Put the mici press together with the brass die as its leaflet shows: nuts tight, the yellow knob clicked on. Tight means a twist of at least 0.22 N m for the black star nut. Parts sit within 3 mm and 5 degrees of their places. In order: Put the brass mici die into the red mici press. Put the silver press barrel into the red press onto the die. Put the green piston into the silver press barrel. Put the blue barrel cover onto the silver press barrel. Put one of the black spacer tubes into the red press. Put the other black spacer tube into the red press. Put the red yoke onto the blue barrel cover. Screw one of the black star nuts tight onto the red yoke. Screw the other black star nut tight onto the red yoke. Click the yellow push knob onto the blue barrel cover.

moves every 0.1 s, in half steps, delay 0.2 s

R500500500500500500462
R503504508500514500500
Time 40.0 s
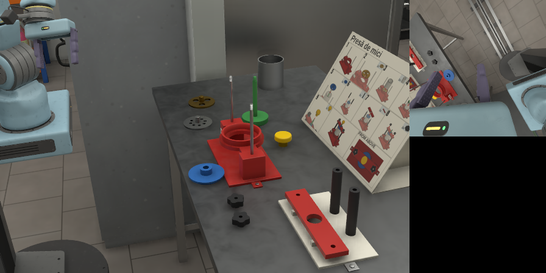C527 R403596532503586450402512515072e349520611

R510512520500536500500
R517520535501558502500
R521526544501574502500
R524530552501584502500
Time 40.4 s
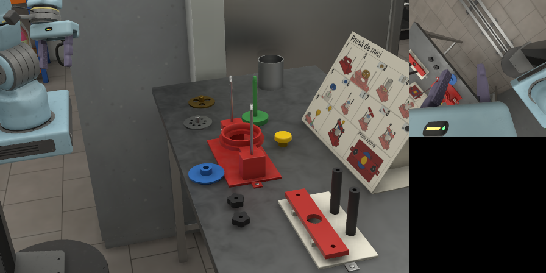C527 R405599536490587451408511539038e354519609

R527534559501592502500
R531536564502596503500
R532536566504594502500
R535536569504594502500
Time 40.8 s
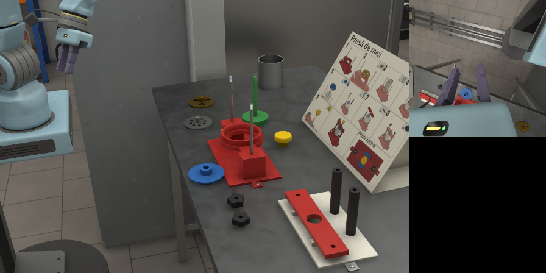C527 R411606548461586468452511587034e370520602

R537536572503596500500
R542536571503596500500
R544538575506596501500
R548540577506594501500
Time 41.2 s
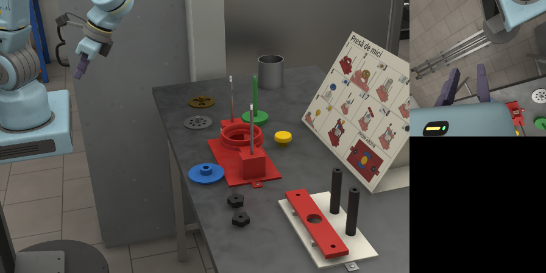C527 R419613564450586502521510597034e385524596

R550542580504594499500
R554542582503594498500
R558544584503592498500
R560544583505586496500
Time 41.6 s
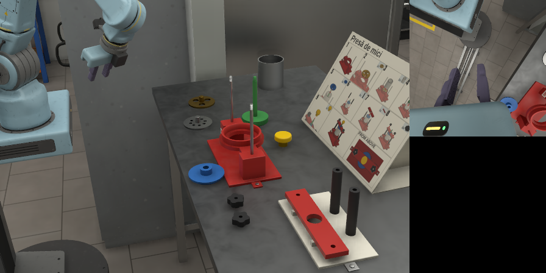C527 R429623581464586536580508560034e393527594

R560546580505580496500
R560546580505576496500
R559544578505568496500
R558544577504562495500
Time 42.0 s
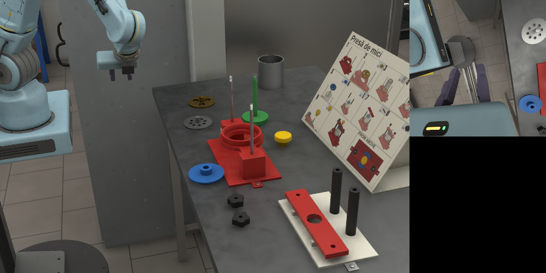C527 R442633599492585552600506504034e398528597

R558544577504556495500
R553540570505548494500e531514511
R551538564505542494500e532516509
R546536558504538495500
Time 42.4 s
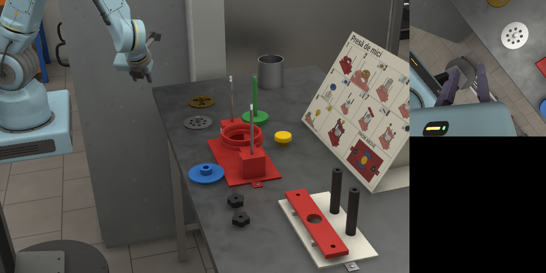C527 R454642616517583554593505464034e404531601

R545536559504534495500
R543536557504532492500e541522544
R543536557504530492500e542526566
R545538563504528492500e543530573
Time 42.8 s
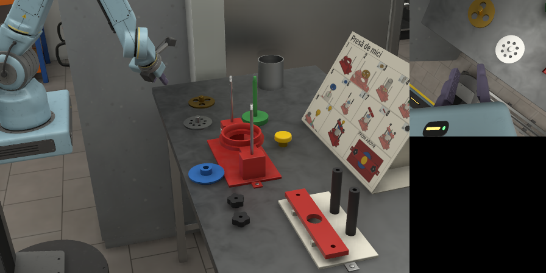C527 R464650629533580550581504441034e413535607

R548538564503528490500
R551540567503528490500
R551540567503526490500
R542534556503520490500
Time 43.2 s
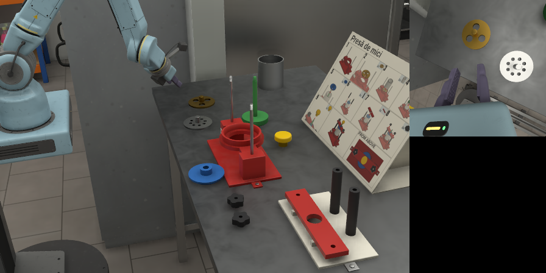C527 R474659644547576545567502425034e422543623

R529524538501514492500
R517512520501508494500
hold
R502500499
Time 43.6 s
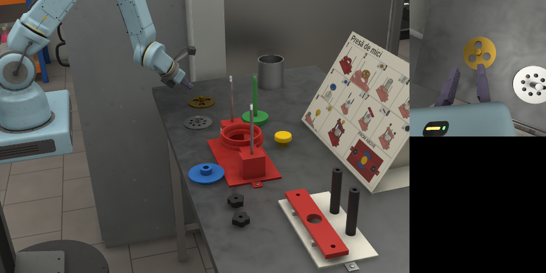C527 R481664653556572540558501419034e426550635

hold
hold
hold
R512512499
R524526499
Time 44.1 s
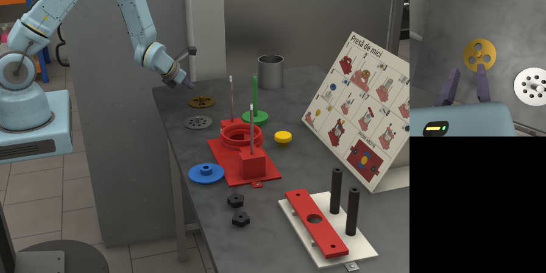C527 R481664653556572540558500418034e426550636

R531538504
R530542510
R526542515
R520538517
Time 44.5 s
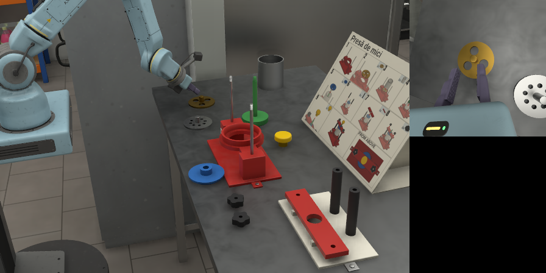C527 R487671654556572540558500418034e432557637

R515528516
R508518511
R502510506
R501504502
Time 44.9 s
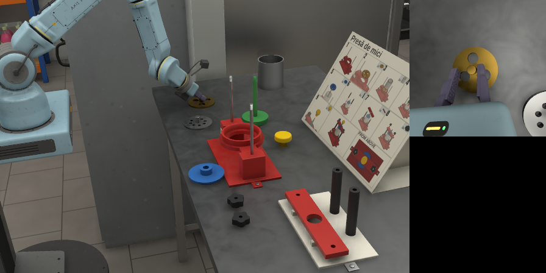C527 R491678657556572540558500419034e436564641

hold
R500500500500500500466
hold
hold
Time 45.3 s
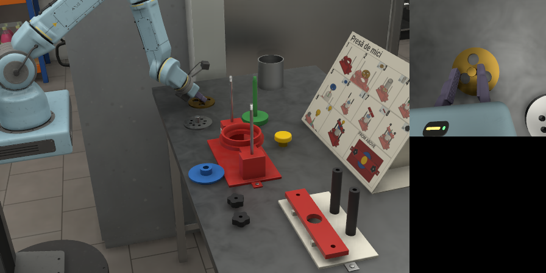C527 R491678658556572540558500419034e436564641

hold
hold
hold
hold
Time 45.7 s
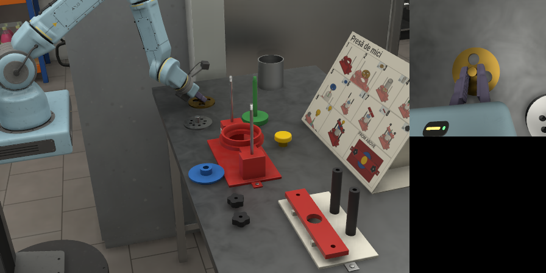C527 R491678658556572540558500419015e436564641

hold
R499478498
R498456497
R493440490500502500500
R486442478500504500500
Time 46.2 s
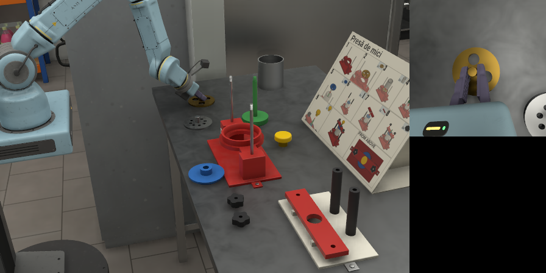C527 R491674657556572540558500419015e433560640

R473452461500504500500e471454465
R461464442500506500500e475460461
R457468427500508500500e476462458
R457466420500508500500e472462453
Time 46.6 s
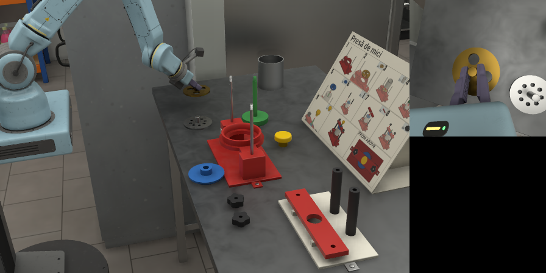C527 R485664649558573538555500416015e427550633

R458464409500508500500e471464445
R466464408502510499500e471466442
R473462405500510500500
R484462402500510500500
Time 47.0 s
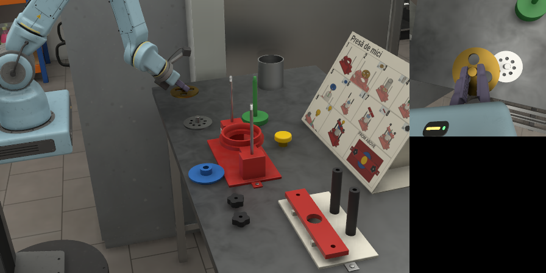C527 R476656630560572534549500413015e421542622

R496464402500510500500
R509464403500508500500
R524468402500508500500
R536476402500510500500
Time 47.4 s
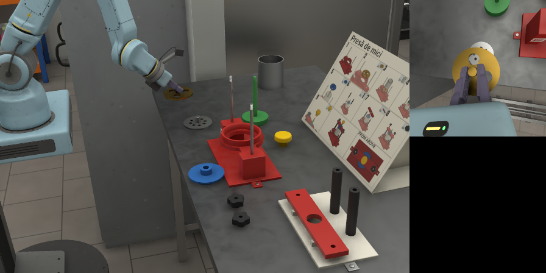C527 R475649610562572530543500410015e414536609

R550488410499510498500
R557496409499510498500
R563502415502510499500
R565508421502510499500
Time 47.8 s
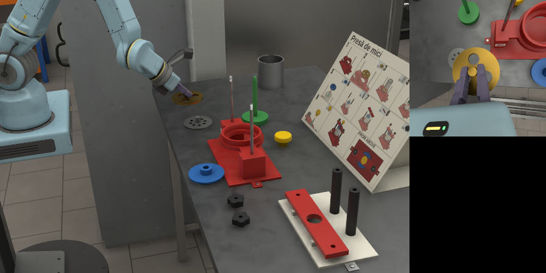C527 R485646589564572525537500407015e417539599

R569514425500510500500
R573516427500510500500
R571518431499508498500
R567518439499508498500
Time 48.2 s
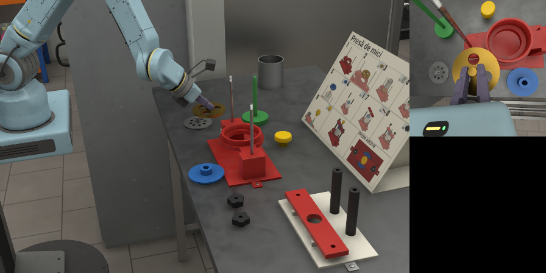C527 R500649572566572521530500405015e426547592

R557516452502508499500
R542512466
R522506483499502498500
hold
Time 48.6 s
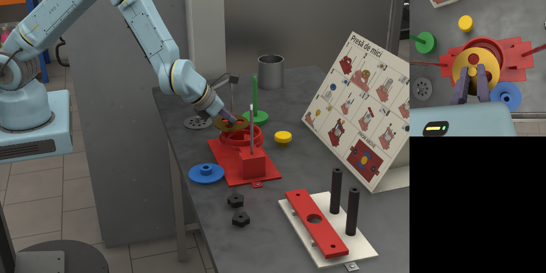C527 R512653561567572518525500403015e434557587

hold
hold
hold
hold
hold
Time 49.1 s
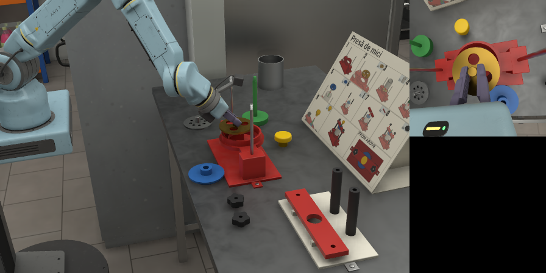C527 R513653561567572517525499403015e434557587

R511502502501498502500
R521506504501496502500
R518514504
R508516504
R501516502
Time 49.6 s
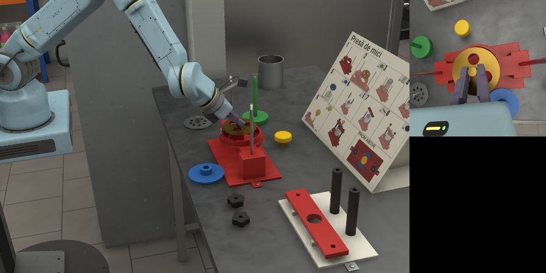C527 R517655561566572518527500404015e436560587

R500514500
R499514498
R500516500
R500516500
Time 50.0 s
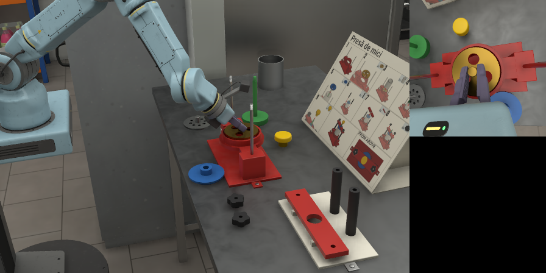C527 R517658561567572518527500404015e438562586

R498514501
hold
R499500498
hold
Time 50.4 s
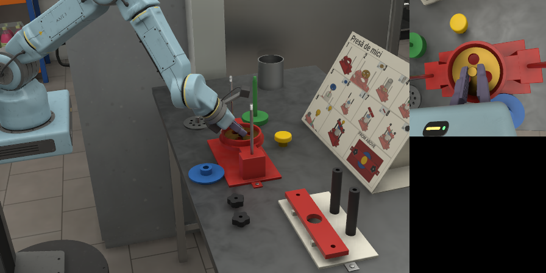C527 R517661561567572518527500404015e439564586

hold
R500500500
hold
hold
hold
R500500500500500500515
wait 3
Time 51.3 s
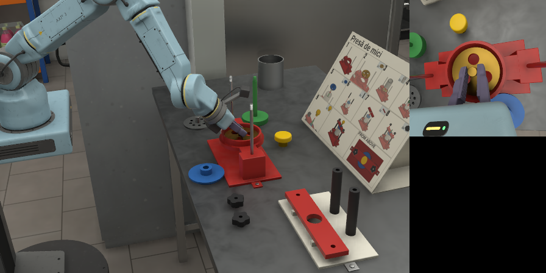C527 R517661561567572518527500404028e439564586

R499496498
R495490494
R487482490
R480474490
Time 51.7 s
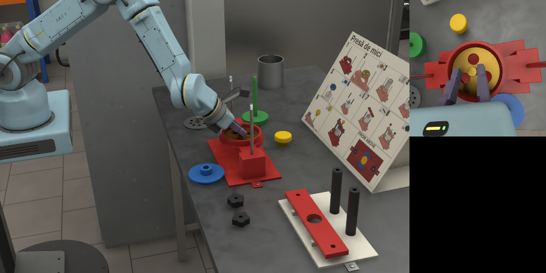C527 R516660561567572518527500404030e438563586

R480472493
R484474495
R489484496
R496492498
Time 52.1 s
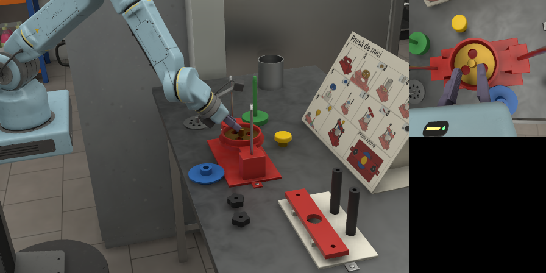C527 R512655559567572518527500404030e435558585

hold
hold
R490496520500500500496
R478490544
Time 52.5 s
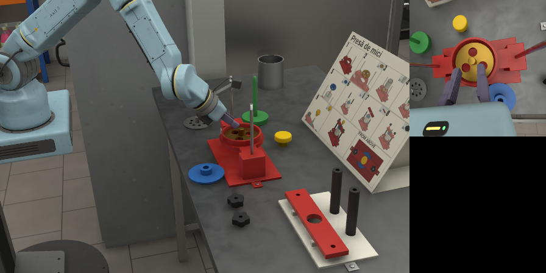C527 R512653559567572518527500404030e434558585

R472484569
R468482584502500499500
R468482594500502497500
R469482599
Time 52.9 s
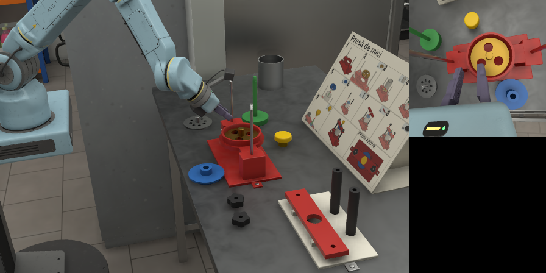C527 R506651572567572519526500404026e430551593

R478484600
R484486602502500499500
R491488604
R500488603502502499500e483488560
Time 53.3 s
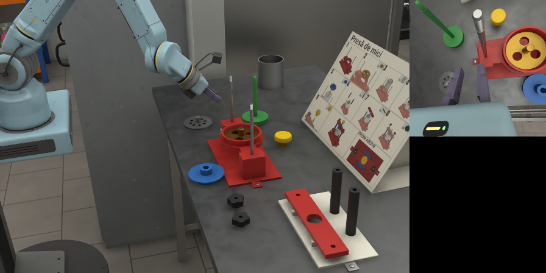C527 R501647594568571518526500403026e424544606

R510492603e490496560
R519496601500502497500e495504564
R530498600e504512565
R541500594
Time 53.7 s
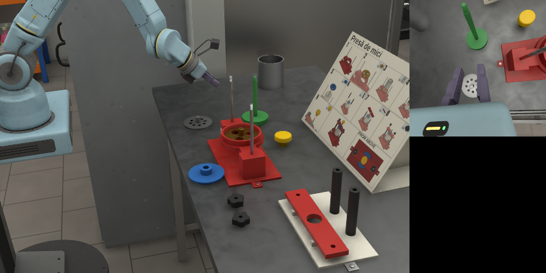C527 R503645616570570518524500403026e422543620

R549504591
R553506590500502497500
R558508587
R563508583500500497500
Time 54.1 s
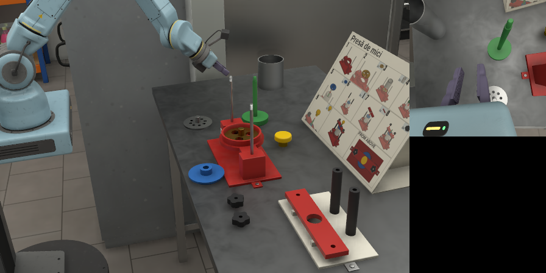C527 R513646637570569517523500403026e425548633

R565508579
R566510578502502499500
R570510575500502497500
R573512573500500497500
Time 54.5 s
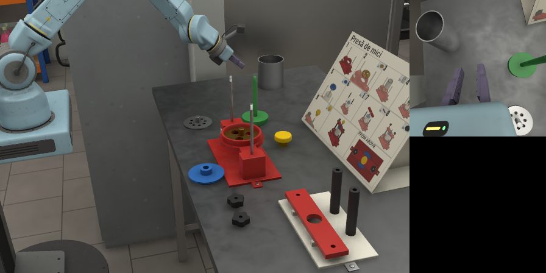C527 R527648654571568517523500403026e431557640

R572510568500500497500
R570510562
R556510551
R543506533500502497500
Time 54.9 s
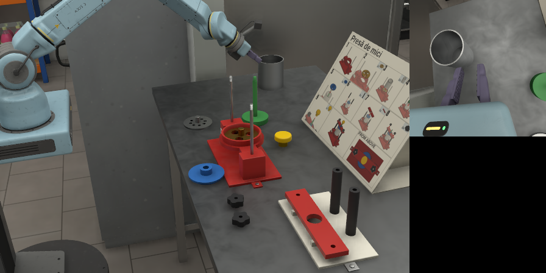C527 R542650670572567516522500402026e440571643

R523502517e515526494
R508500507502500499500e508510491
hold
R500498500
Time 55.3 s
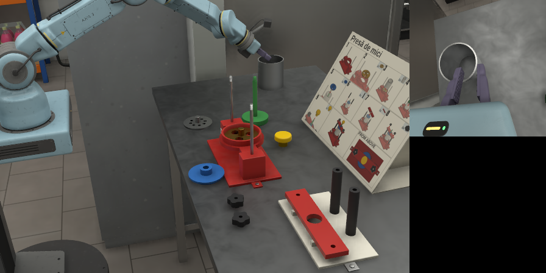C527 R548652675573567516521500402026e444578642

hold
hold
hold
hold
R512516503
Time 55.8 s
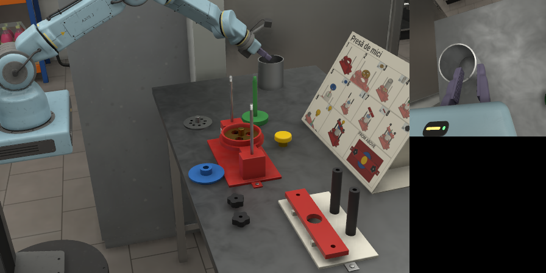C527 R548651675573566516521500402026e444578642

R526532505
R533542507
R532540506
R526532508
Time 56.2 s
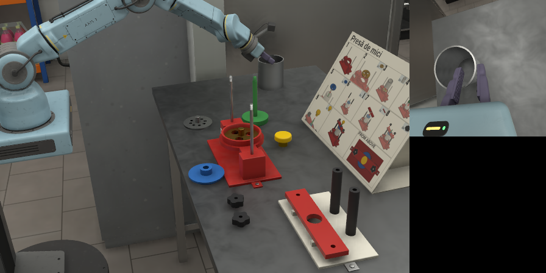C527 R553657676573567516521500402026e448586641

R518524507
R508510504
hold
hold
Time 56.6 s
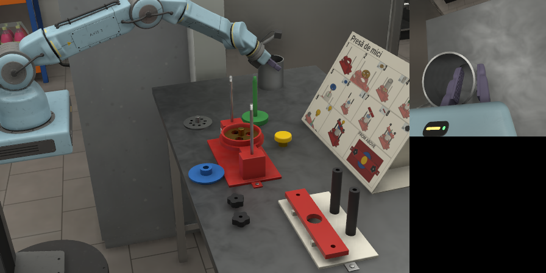C527 R557662677573566516522500402026e451594640

R500500500500500500474
hold
hold
hold
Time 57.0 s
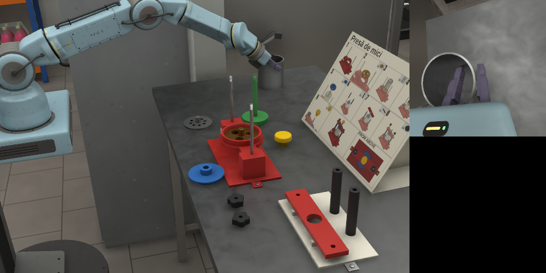C527 R557662677573566516522500402015e451595640

hold
hold
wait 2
R500478500
R496454498
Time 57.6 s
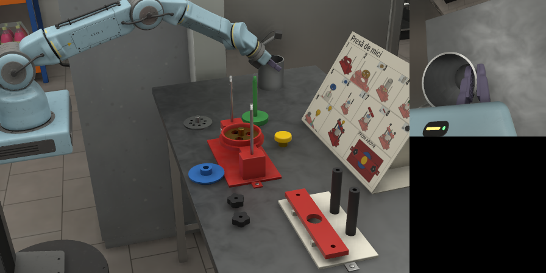C527 R557662677573566516522500402008e451595640

R485438486
R471442475500502500500
R453458458500504500500
R438472444500506500500
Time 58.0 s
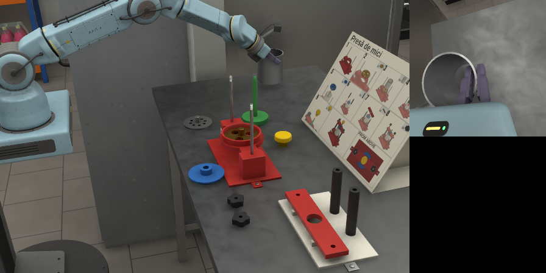C527 R555653675573566516521500402008e448583638

R431478429500506500500
R429478423501508502500
R431478419501508502500
R433478418500508500500
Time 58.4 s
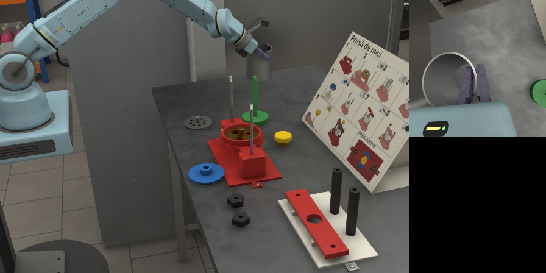C527 R541647662574566513518500402008e436565642

R434478417498508501500e454448502
R437478417498508501500e462452489
R442478413500508500500e466456481
R442478411500508500500e469458476
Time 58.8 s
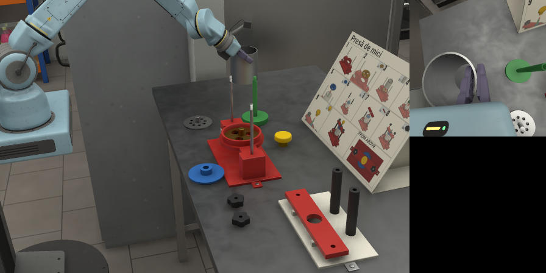C527 R527642644574567509512500401008e426553642

R445478411500506500500e471462469
R448478409500506500500e474464462
R450478405500508500500e476466455
R453478405500508500500e477468450
